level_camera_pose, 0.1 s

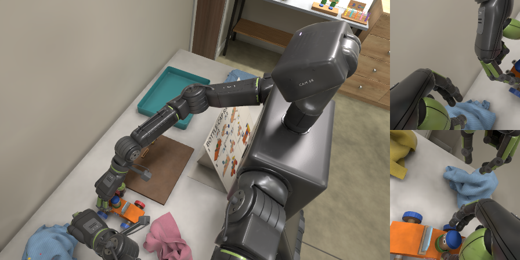R -192 864 344, 2 100 -1, -64 1 -77, 43, tips 15 18 124, 24 76 126, 6 76 125, -10 40 63, -21 39 57. L -242 788 223, -41 91 4, 66 32 -68, 20, tips 15 -29 125, 24 -64 125, 6 -64 126, -10 -40 66, -22 -39 59. Base. Camera 963, 8 78 62, 99 -11 0
R452716336502600499436501423043t500500500i500500500m500500500r500500500l500500500 L439697306459591504566532432020t500500500i500500500m500500500r500500500l500500500 B500500500

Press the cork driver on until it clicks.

R452715336m500501500r500500502l500500502 L439697306459591504566532432021t500501500l500500499
